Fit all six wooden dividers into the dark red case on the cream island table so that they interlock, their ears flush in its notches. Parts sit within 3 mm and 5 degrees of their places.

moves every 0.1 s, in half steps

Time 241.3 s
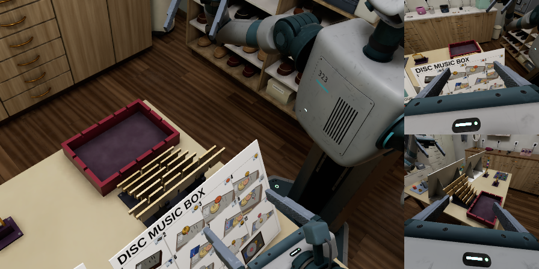C550 R501648465473543414407511535128e532699548 L528649326458551575583489554128e611678264

R502498500 L502498500
hold
R502498498
R502498496498500500500
R501498492498498498500e493504493
R499498490496498496500e487506489
R496500485497498494500e483506486
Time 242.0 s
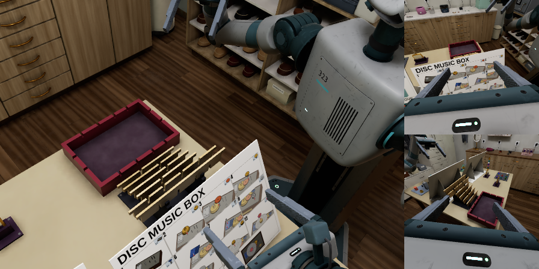C550 R500648464474542413407514534128e531699547 L528649326458551575583489554128e611678264

R496500483495498493500e482508482
R494498479495496493500e478506482
R495496475495496491500e474508479
R493496471493494491500e473506475
R492496465493494489500e469508471
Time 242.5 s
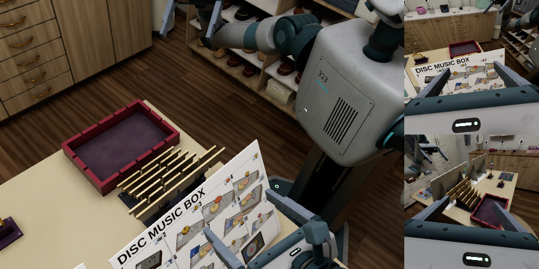C550 R498648458480540411407521531128e526701543 L528649326458551575583489554128e611678264

R492496461493492487500e465508468
R493494457493492487500e461506466
R493494453493492487500e458506461
R493492449493492487500e454506457
R494490443494490485500e453502453
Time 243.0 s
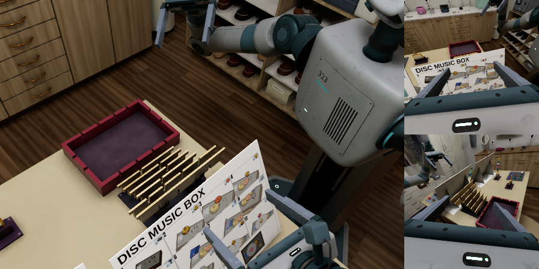C550 R496647448489537408408532523128e518702536 L528649326458551575583489554128e611678264

R496490439496488485500e449500450
R497488435496488485500e447496446
R500488430498488484500e444492444
R502486426500488484500e442486441
R506484422500486484500e442482437
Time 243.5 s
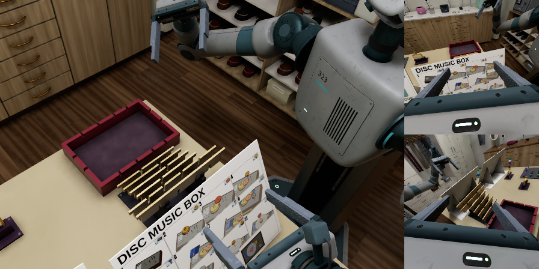C550 R495645433503536407411543514128e506700525 L528649326458551575583489554128e611678264

R511482421501486486500e441478435
R513482417503486486500e441472433
R517482415507488489500e441466433
R519484414509488489500
R524484412511488489500
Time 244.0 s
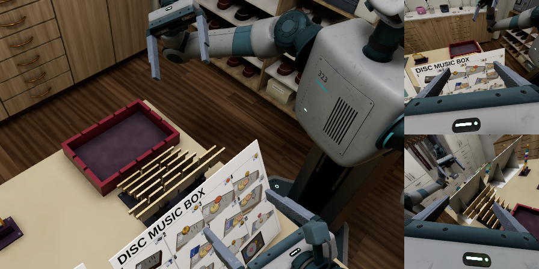C550 R498642415516540410415551507128e493693511 L528649326458551575583489554128e611678264

R528486410513488491500
R531486413515488492500e447442432
R533488413517490494500e451436436
R535492417519492496500e454430439
R537496419520494498500e458426439
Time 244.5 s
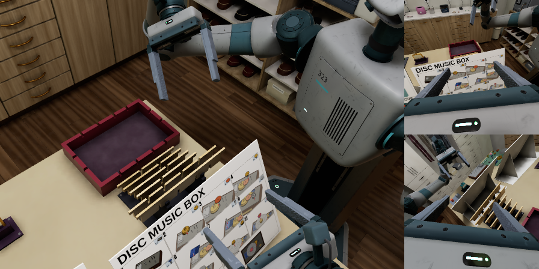C550 R504640395526550418417555507128e481680496 L528649326458551575583489554128e611678263

R536500423522496500500e462422442
R534502425522498500500e466418440
R534506431524500503500e472412445
R529510435526502505500e475410449
R527514440525504507500e481406452
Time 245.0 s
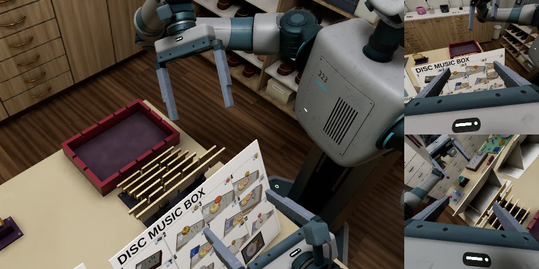C550 R511641379526565429416552517128e474661484 L528649326458551575583489554128e612678264

R522518446525508509500e485412452
R517520454525510511500e490410459 Le494502501
R512522459523510511500e496410459
R504522464523512513500e499410468
R499522470523514513500e503410470
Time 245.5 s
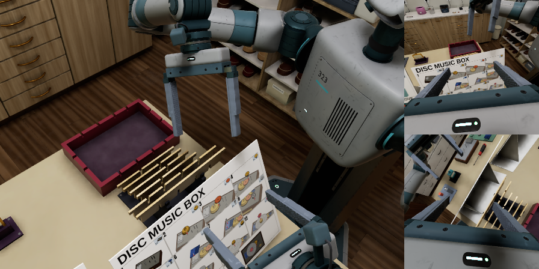C550 R513647369516579441415541532128e472640474 L528649326458551575583489554128e611678264

R493522475523516514500e507410473
R486522480521516514500e511414477
R481522486518518516500e514416479
R477518489516518516500e516422484
R474516495516518516500e518426484
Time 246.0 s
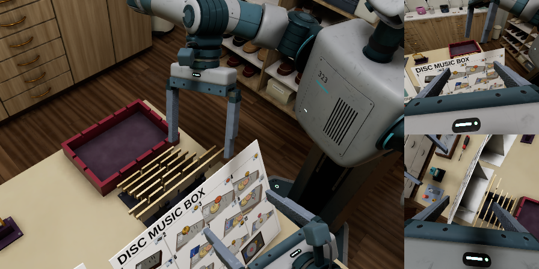C550 R509652365500588453416526548128e474621469 L528649326458551575583489554128e611678264

R470514497514518516500e520430486
R468512501514518516500e519434488 L502498502
R467508505512518515500e519440490
R467506507511518513500e519446492
R467504509509516513500e519452494
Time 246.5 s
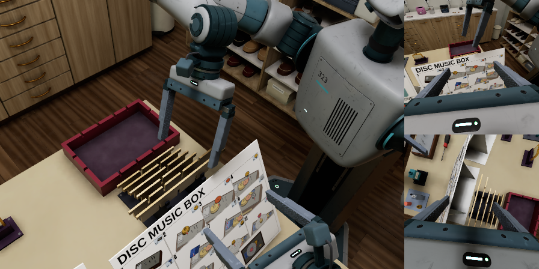C550 R502654365485592463421512561128e479607467 L529649326458551575583489554128e611678264

R469502509507514513500e519456496
R471500509507512513500e519458496
R473498509505512511500e517464496
R477498510505510509500e515470496
R481498510503510506500e510478497
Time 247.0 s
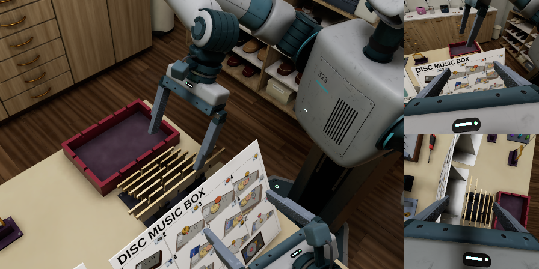C550 R496655366475592469427503568128e482598466 L529649326458551575583489554128e611678264

R485496508503508506500e508484497
R489496507e506490497
Re504494498
hold
hold
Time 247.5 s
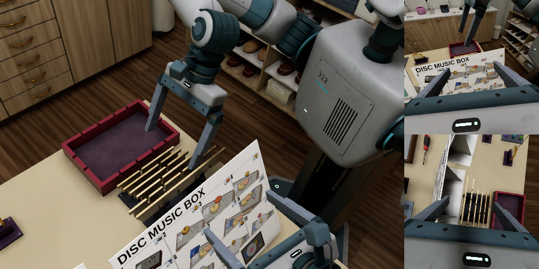C550 R494654367472591471429500570128e484595466 L529649326458551575583489554128e611678264

hold
hold
R502498504
R501498506
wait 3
R502498502500500500460
